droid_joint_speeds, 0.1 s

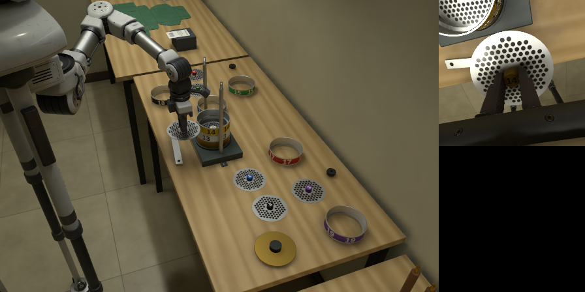R joints -44 106 94 131 80 77 -64, 579 -131 163, 0 0 -100, -35 -94 0, 20. Torso joints 665. Base. Camera -58 -1079 1034, 49 58 -65, 76 -65 0

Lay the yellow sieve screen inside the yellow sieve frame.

[0.03, -0.04, 0.04, -0.64, -0.07, 0.11, 0.61, 1.00, 0.000, 0.000, 0.000, 0.00]
